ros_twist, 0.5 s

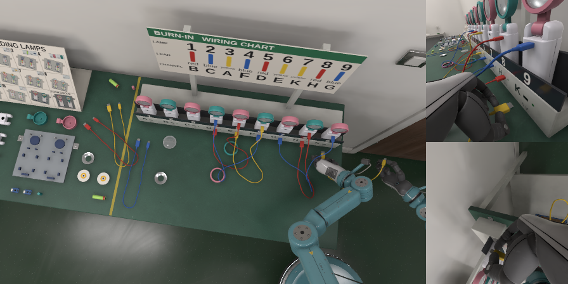R 615 49 138, 66 63 40, 19 38 -91, 2, tips 18 34 106, 18 57 107, 7 45 63. L 615 241 33, 55 -2 -84, -8 -100 -2, 4, tips 18 -33 107, 18 -59 109, 7 -44 66. Base. Camera 290 642 1357, 24 3 -97, 14 -99 1

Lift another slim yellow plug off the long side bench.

right_twist: {linear: {x: -0.002, y: 0.011, z: -0.010}, angular: {x: 0.11, y: 0.02, z: -0.01}}
right_gripper: {position: 0.000}
right_thumb: {thumb_x: -0.001, thumb_y: -0.002, thumb_z: 0.000}
right_index: {index_x: -0.002, index_y: 0.002, index_z: 0.001}
right_middle: {middle_x: 0.000, middle_y: -0.002, middle_z: 0.007}
left_twist: {linear: {x: 0.000, y: 0.000, z: 0.000}, angular: {x: 0.00, y: 0.00, z: 0.00}}
left_gripper: {position: 0.000}
left_thumb: {thumb_x: 0.000, thumb_y: 0.000, thumb_z: 0.000}
left_index: {index_x: 0.000, index_y: 0.000, index_z: 0.000}
left_middle: {middle_x: 0.000, middle_y: 0.000, middle_z: 0.000}
cmd_vel: {linear: {x: 0.000, y: 0.000}, angular: {z: 0.000}}
